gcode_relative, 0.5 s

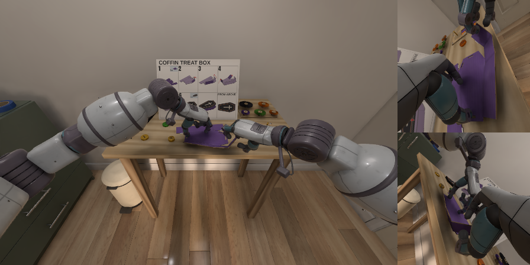R 665 -142 55, 49 18 -85, 49 75 44, 17, tips 24 32 133, 26 85 135, 9 55 93. L 761 5 20, 19 2 -98, -31 95 -4, 43, tips 17 -16 152, 21 -103 153, 8 -54 93. Base. Head 0 40. Camera 253 0 445, 77 0 -64, 0 -100 0

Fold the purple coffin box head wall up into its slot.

T1 G91 G1 X7.5 Y2.6 Z-12.9 A0.0 B0.0 C0.0 S17.4
T2 G91 G1 X0.0 Y0.0 Z0.0 A0.0 B0.0 C0.0 S46.6
T2 M100 (thumb) 0.0 1.2 0.7
T2 M100 (index) 0.1 -1.0 0.1
